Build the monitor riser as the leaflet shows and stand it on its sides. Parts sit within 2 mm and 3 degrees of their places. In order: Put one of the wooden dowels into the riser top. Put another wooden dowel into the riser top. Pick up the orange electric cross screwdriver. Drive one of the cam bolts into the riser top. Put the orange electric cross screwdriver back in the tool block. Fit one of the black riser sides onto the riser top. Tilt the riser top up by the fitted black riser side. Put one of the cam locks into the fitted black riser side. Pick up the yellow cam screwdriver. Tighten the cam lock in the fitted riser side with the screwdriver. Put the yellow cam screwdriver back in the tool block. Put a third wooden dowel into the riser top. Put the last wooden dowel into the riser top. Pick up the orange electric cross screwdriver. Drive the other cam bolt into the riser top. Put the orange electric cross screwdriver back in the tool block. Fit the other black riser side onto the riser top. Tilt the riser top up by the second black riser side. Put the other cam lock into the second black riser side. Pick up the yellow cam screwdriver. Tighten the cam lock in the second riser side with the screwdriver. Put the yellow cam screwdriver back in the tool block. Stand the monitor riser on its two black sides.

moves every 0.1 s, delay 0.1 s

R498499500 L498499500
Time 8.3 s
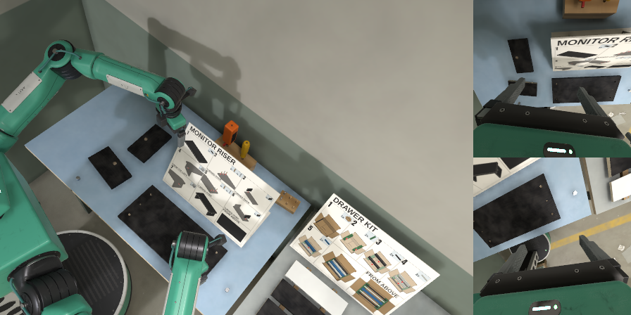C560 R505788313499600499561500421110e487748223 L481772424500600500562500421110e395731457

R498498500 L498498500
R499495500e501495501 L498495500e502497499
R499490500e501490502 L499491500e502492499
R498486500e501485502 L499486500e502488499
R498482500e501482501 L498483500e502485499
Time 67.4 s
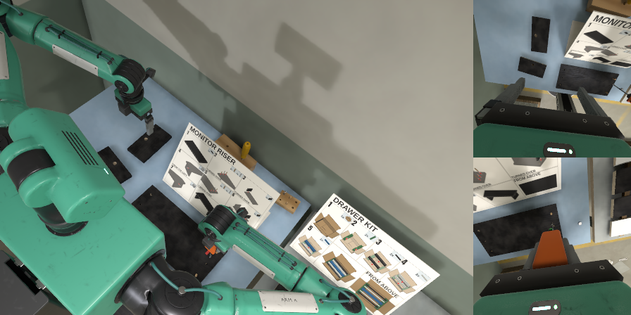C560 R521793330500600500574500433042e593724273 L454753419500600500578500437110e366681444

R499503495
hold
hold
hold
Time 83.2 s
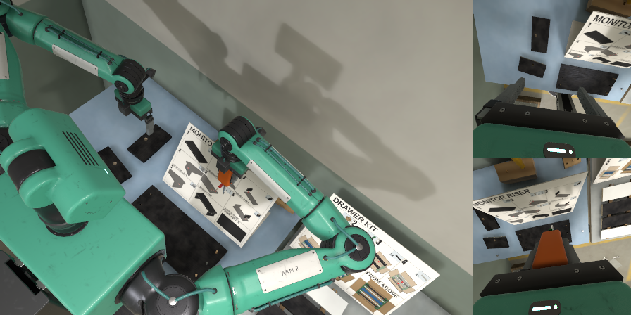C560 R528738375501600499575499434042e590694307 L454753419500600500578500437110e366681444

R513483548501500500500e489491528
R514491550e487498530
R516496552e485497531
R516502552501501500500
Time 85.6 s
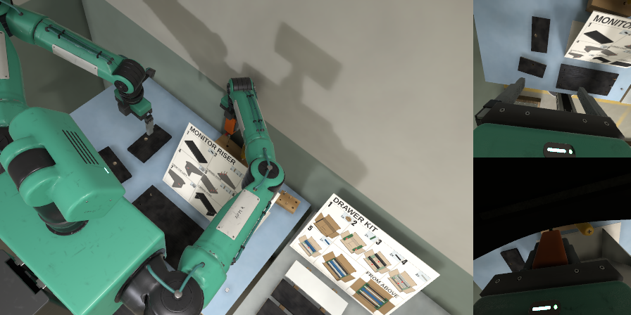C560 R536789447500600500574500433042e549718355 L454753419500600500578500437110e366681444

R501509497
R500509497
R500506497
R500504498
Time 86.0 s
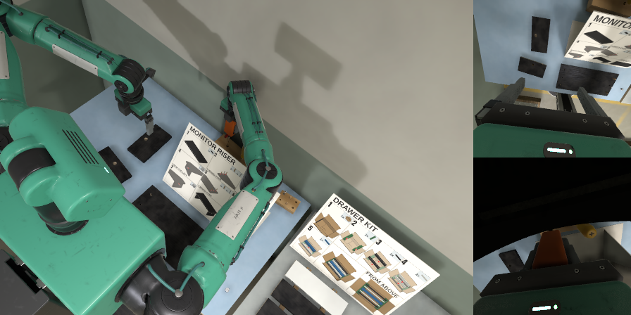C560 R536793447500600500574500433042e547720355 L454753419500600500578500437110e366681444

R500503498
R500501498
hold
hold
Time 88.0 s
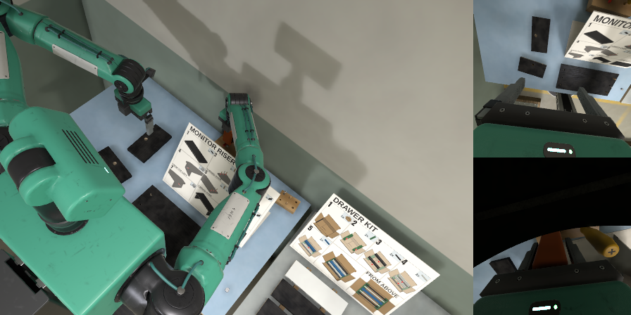C560 R536809446500600500574500433070e541729356 L454753419500600500578500437110e366681444

R500495498
R500478498e506487502
R500459498e514477500
R500449497
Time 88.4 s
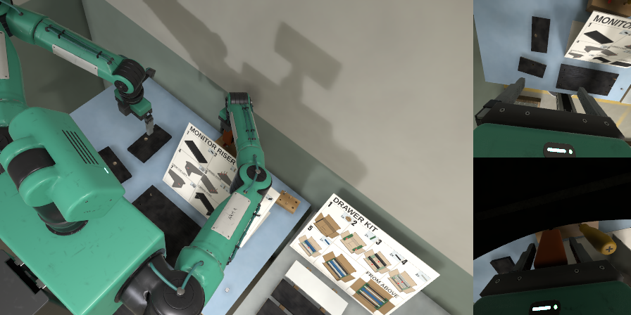C560 R536806447500600500574500433070e543726356 L454753419500600500578500437110e366681444

R498448496500500500500
R496450492
R491454488
R484458480e519479489
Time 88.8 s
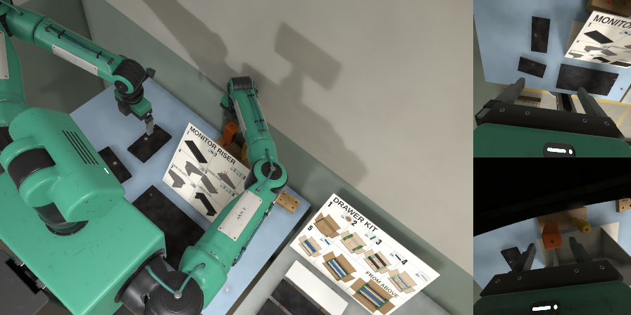C560 R536785446500600500574500433070e551716354 L454753419500600500578500437110e366681444

R481465475
R487479481
R495492491
hold
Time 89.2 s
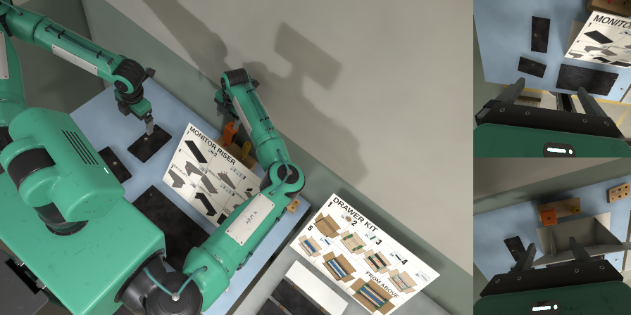C560 R529770438500600501574500433070e559709349 L454753419500600500578500437110e366681444

hold
hold
hold
B500504500
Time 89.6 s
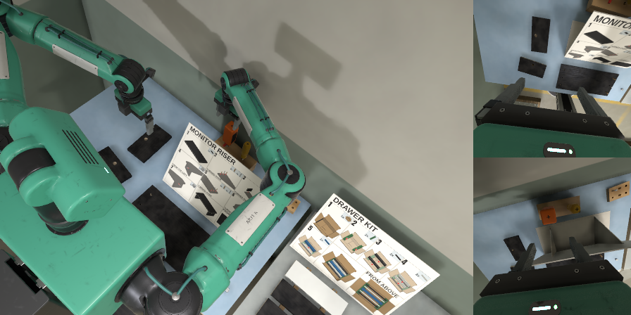C560 R529770438500600500574500433070e559709349 L454753419500600500578500437110e366681444

B500515501
B499529501
B499542501
B499549501
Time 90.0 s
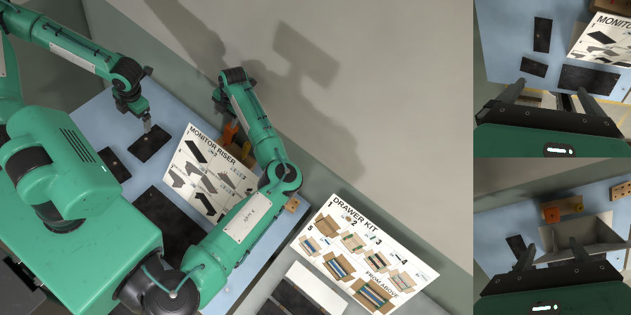C560 R526770440499600500574501433070e554709353 L450752422500600500578501437110e361681448

R495499502 B499550501
B499543501
B499531501
B499516501
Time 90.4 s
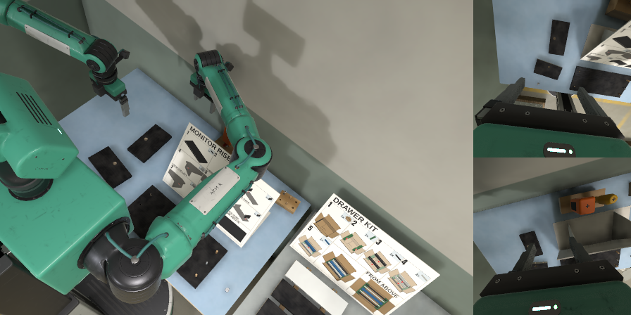C560 R506770455500600499575499434070e538709366 L431753436501600500578499437110e345681460

hold
hold
hold
hold
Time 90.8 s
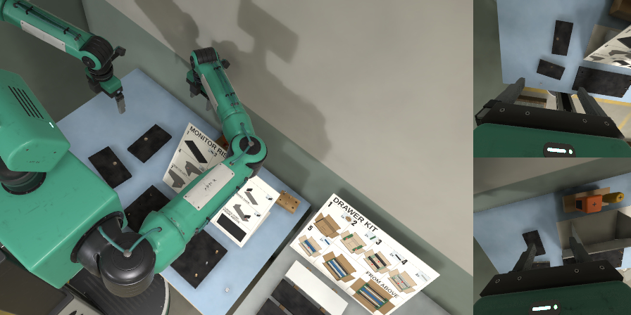C560 R505770456500600500575500433070e536709368 L430753437500600500578500437110e342681462

hold
hold
hold
hold
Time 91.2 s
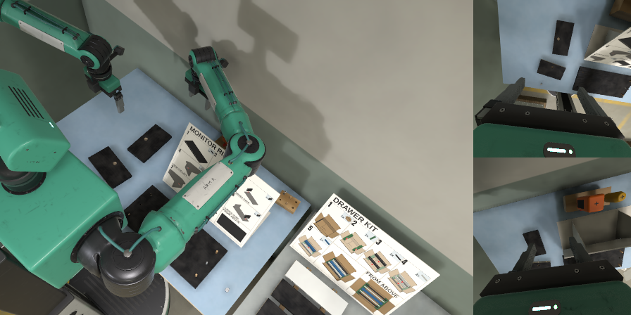C560 R503770457500600500575500434070e535709369 L428753438500600500578500438110e341681462

R499499475500495500540
R495499454500489500500 L499499499
R494499443500487500500
R494499442500487500500e530500466
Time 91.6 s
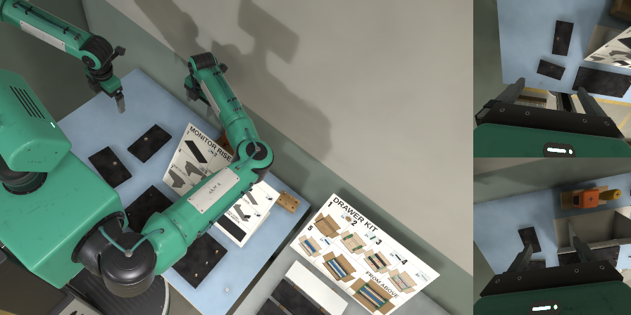C560 R503770448500600500579500439095e542710362 L429753438500600500578500438110e341681462

R495500443500487500500e527499466 L500499498
R495500444499487500500e525500465
R493500445499486501500e520501469
R491500444499485500500e519501468
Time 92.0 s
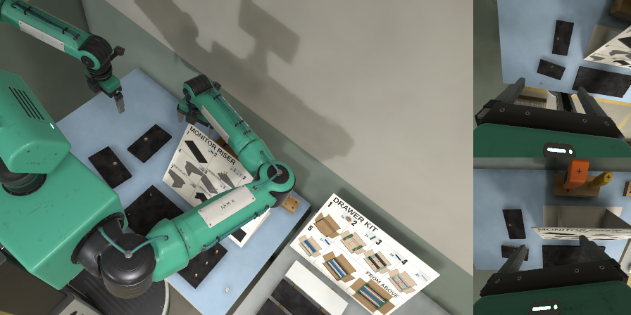C560 R501770421500600501591500458110e556709344 L429753438500600500578500438110e341681462

R486500446499484500500e515500473
R479500447499481500500
R470499453499479500500
R462500460499477500500
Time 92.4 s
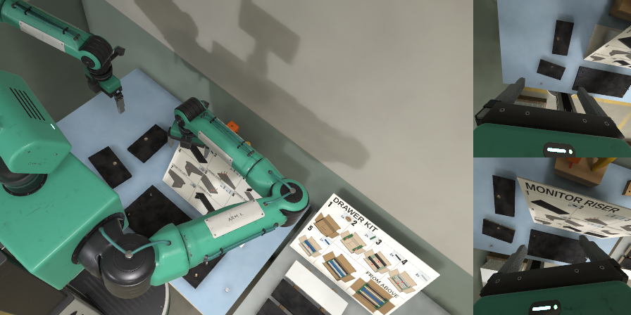C560 R496770402500600501598500478110e561709336 L429753437500600500578500438110e341681462

R456504471499476500500
R451510481499476500500
R450518492500478500500e478512535
R454525501500482500500e474515536
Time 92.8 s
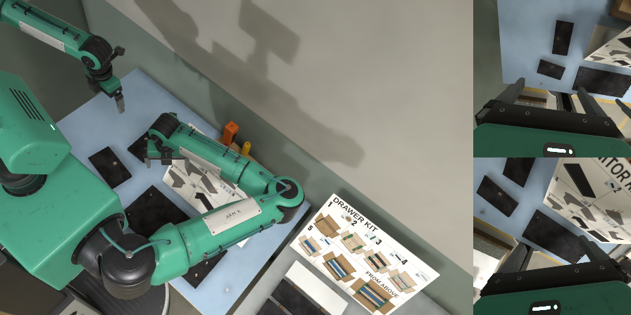C560 R476773389500600500599500517110e555714346 L429753437500600500578500438110e341681462

R459531509500485500500e471520534
R463535514500488501500e470523530
R465537517500490501500
R467537519500491500500
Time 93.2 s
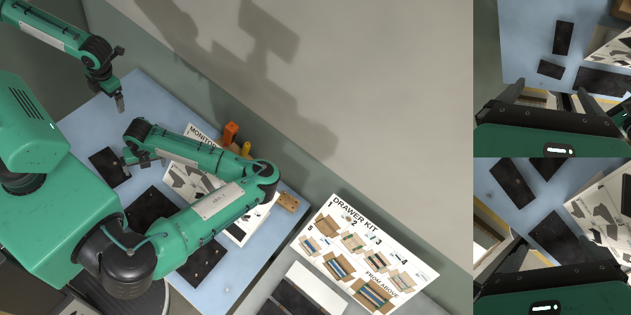C560 R458787393500600500593500537110e541723359 L429753438500600500578500438110e341681462

R468537520500491500500
R468537520501491500500
R468538519501491501500
R468538519501491501500
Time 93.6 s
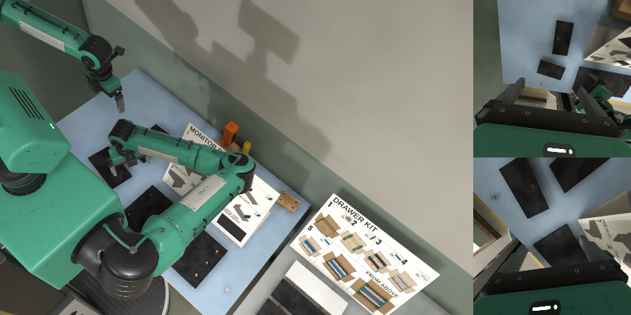C560 R446802401500600500588500548110e530730366 L429753438500600500578500438110e341681462

R468537520501491500500e462518516
R469537520501491500500e460516515
R469538520501491500500
R471538518501492500500
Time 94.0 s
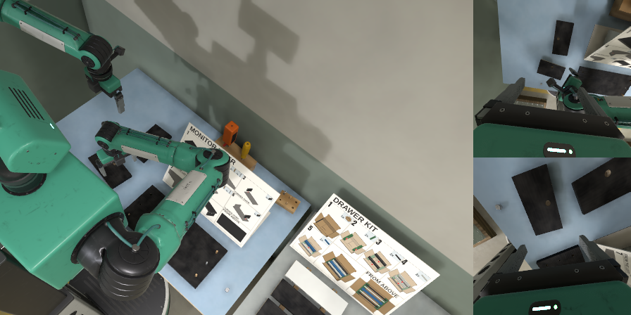C560 R430820410500600500579500561110e509740374 L429753438500600500578500438110e341681462

R479537513501494501500
R490532506501497501500
R498519501
hold
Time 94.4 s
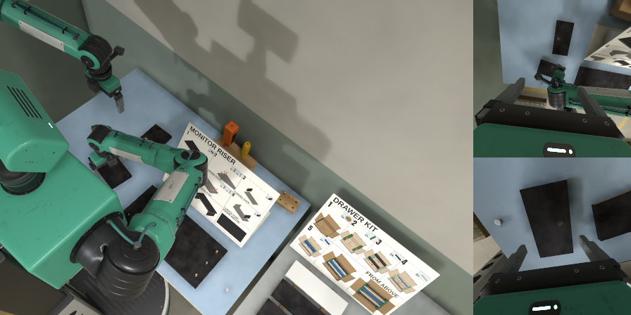C560 R422834415500600500574500567110e500747374 L428753438500600500578500438110e341681462

R501500499500500500500
hold
hold
hold
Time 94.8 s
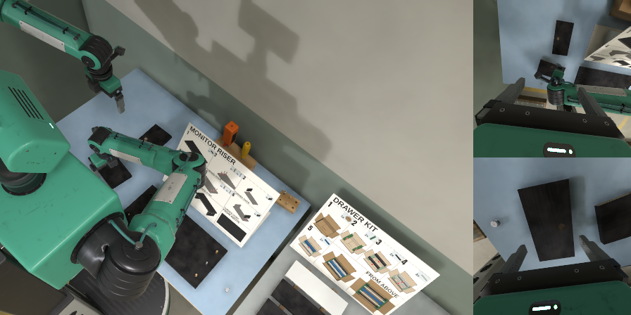C560 R422836415500600500574500567110e499748374 L429753438500600500578500438110e341681462

hold
R501499499
R501500500
hold
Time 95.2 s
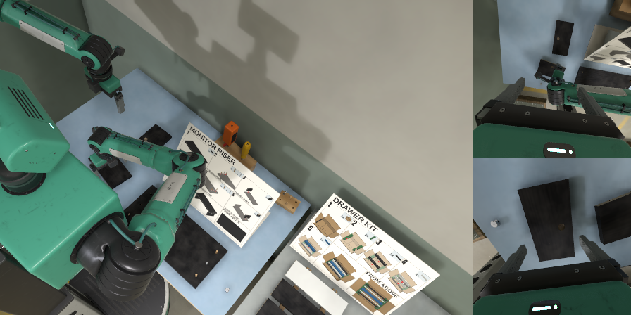C560 R422836415500600500574500567110e499748373 L429753438500600500578500438110e341681462

hold
hold
R498505502
R496510505
R496511504
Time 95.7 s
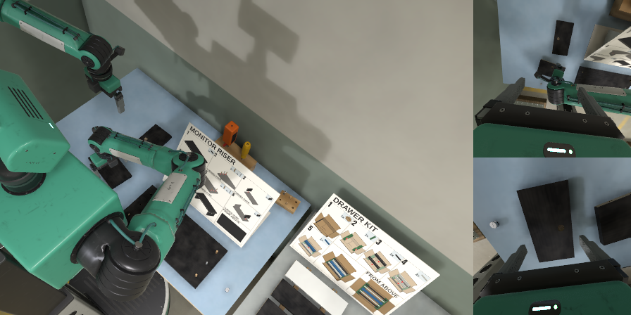C560 R422838416500600500574500567110e497749373 L429753438500600500578500438110e341681462

R498508501
R500507499e496502501
R500507498
R500507499
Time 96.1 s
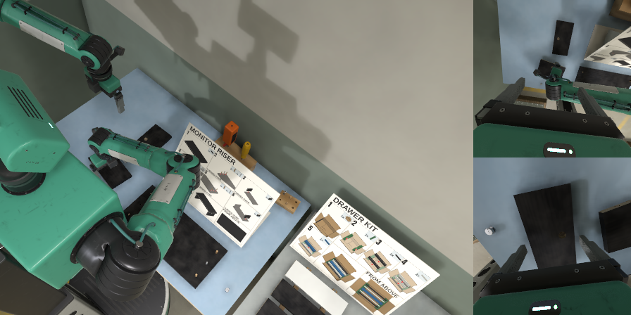C560 R421841417500600500574500567110e495750373 L428753438500600500578500438110e341681462

R500508499e496510494
R501505499
hold
hold
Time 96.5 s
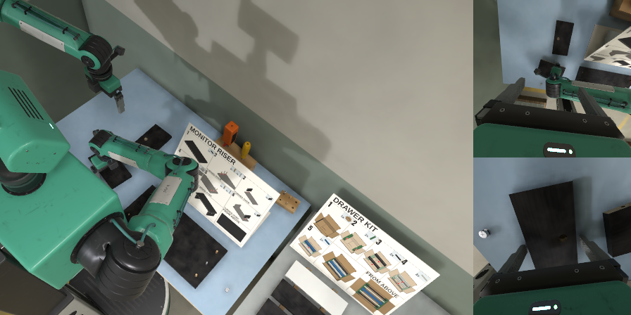C560 R421845417500600500574500567110e494753372 L429753438500600500578500438110e341681462

R500499499500500500460
R500499499500500500460
R500499499500500500460
R500499498500500500490
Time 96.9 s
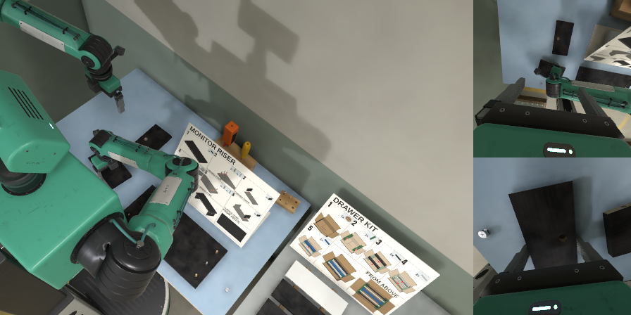C560 R421845417500600500574500567094e494753372 L429753438500600500578500438110e341681462

R500496498500500500490
R500482498500500500490
R500466499
R500458499
R500460499
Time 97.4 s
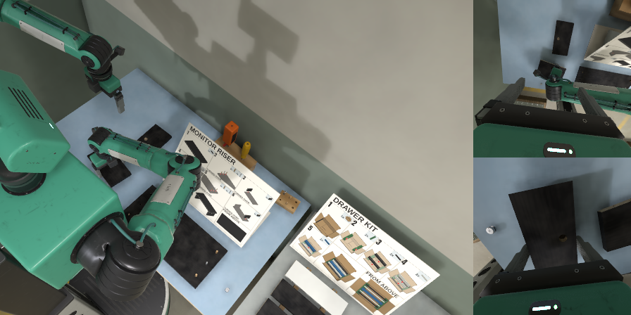C560 R421838417500600500574500567094e496750373 L429753438500600500578500438110e341681462

R500475498
R500491498
hold
hold
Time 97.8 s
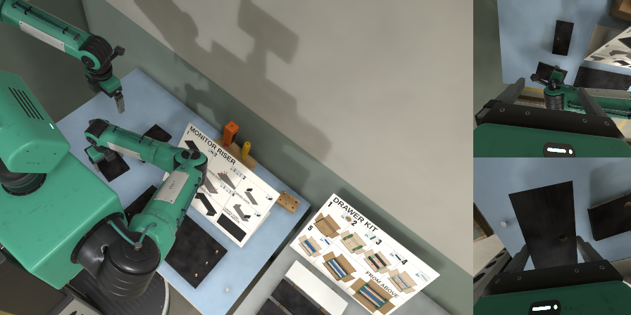C560 R421827417500600500574500567094e500746375 L429753438500600500578500438110e341681462

B500496500
B500484500
R501498498 B500468499
R504497496501500501500e500497502 B501455499
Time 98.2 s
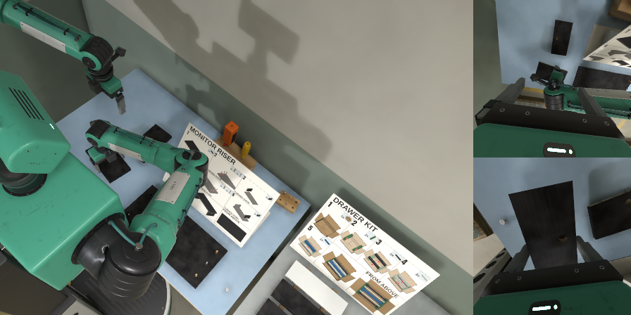C560 R425827414501600499574500567094e505745370 L432753435501600499578499438110e347681458

B501449498
B501449498
B500457498
B500471499
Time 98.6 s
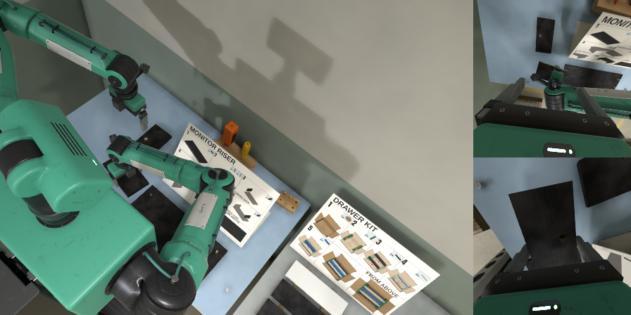C560 R445827400499600500575501566094e522745358 L452753420500600500578501437110e364681446

hold
hold
hold
hold
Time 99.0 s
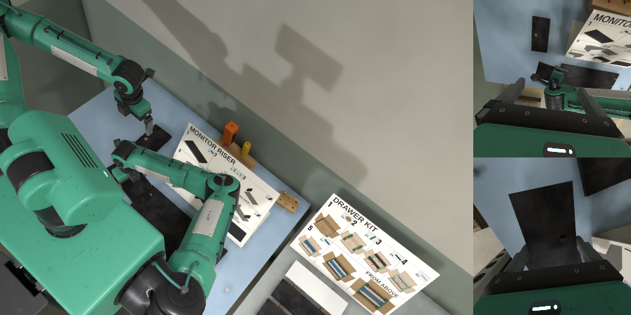C560 R445827399500600500575500566094e523745356 L452753420500600500578500437110e365681444

hold
hold
hold
hold
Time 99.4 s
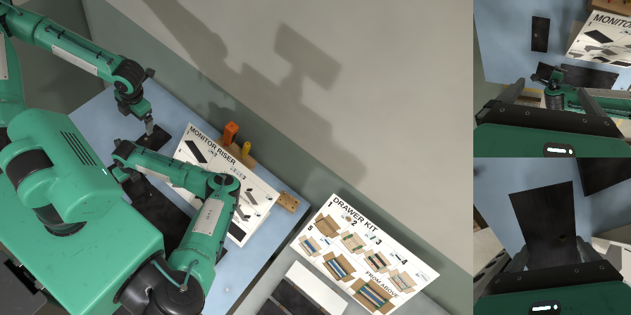C560 R446827398499600500575500566094e524745356 L454753419500600500578500437110e366681444

hold
hold
R503498496501502501500 L503500496500503500460
R518493485504510505500 L513506488498516497460
